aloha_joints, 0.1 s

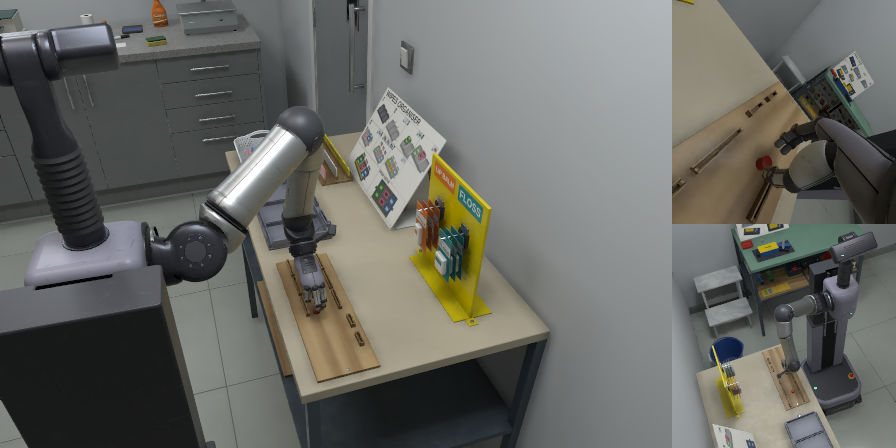R joints 147 47 -26 117 124 57 4, 215 -394 876, 1 0 -100, -100 -4 -1, 28, tips 13 19 104, 20 60 106, 5 60 106, -9 33 55. Torso joints 809. Base. Camera -706 -210 1744, 80 -20 -57, -26 -97 -1
[2.570, 0.817, -0.454, 2.041, 2.159, 1.003, 0.062, 0.34, 0.013, 0.019, 0.104, 0.020, 0.060, 0.106, 0.005, 0.060, 0.106, -0.009, 0.033, 0.055, 0.809, 0.000, 0.000, 0.000]

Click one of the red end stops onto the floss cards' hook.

[2.519, 0.837, -0.425, 2.021, 2.143, 0.986, 0.078, 0.35, 0.013, 0.019, 0.104, 0.020, 0.060, 0.106, 0.005, 0.060, 0.106, -0.009, 0.033, 0.055, 0.809, 0.000, 0.000, 0.000]
